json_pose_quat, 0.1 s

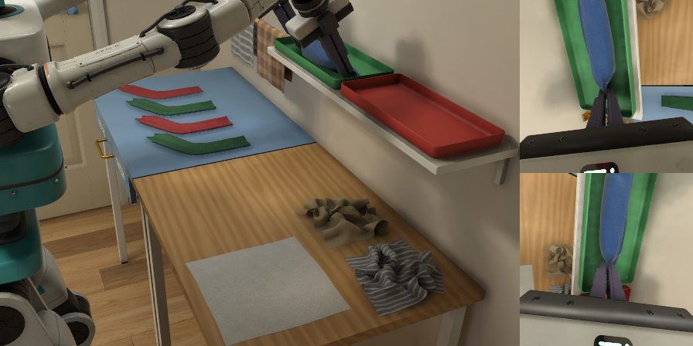R 741 -91 1118, 52 6 -85, 85 -1 52, 4. L 743 124 1118, 52 -5 -85, -85 0 -52, 5. Base. Camera 96 -1138 1554, 34 80 -50, 92 -39 0
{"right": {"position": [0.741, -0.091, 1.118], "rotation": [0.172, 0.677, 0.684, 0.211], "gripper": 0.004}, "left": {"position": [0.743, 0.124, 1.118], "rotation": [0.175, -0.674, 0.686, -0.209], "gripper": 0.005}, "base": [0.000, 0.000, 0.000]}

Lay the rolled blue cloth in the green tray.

{"right": {"position": [0.748, -0.090, 1.116], "gripper": 0.002}, "left": {"position": [0.748, 0.124, 1.116], "gripper": 0.002}}
